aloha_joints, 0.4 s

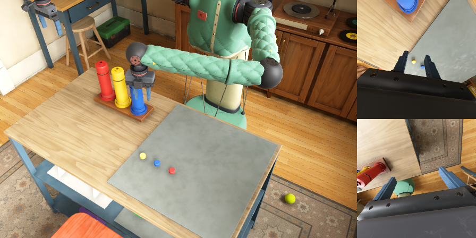R joints 115 61 -102 90 -78 100 -151, 780 -496 327, 0 0 -100, 0 -100 0, 110. L joints 91 34 -81 92 92 -100 -93, 818 111 230, 0 -1 -100, -48 88 -1, 42. Torso joints 559. Base. Camera 1509 828 1080, -56 -43 -71, -60 80 -1
[1.596, 0.593, -1.410, 1.610, 1.609, -1.742, -1.619, 0.38, 2.003, 1.063, -1.789, 1.570, -1.363, 1.738, -2.640, 1.00, 0.559, 0.000, 0.000, 0.000]

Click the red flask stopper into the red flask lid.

[1.552, 0.679, -1.435, 1.545, 1.562, -1.692, -1.490, 0.38, 2.002, 1.063, -1.789, 1.570, -1.363, 1.737, -2.641, 1.00, 0.560, 0.000, 0.000, 0.000]
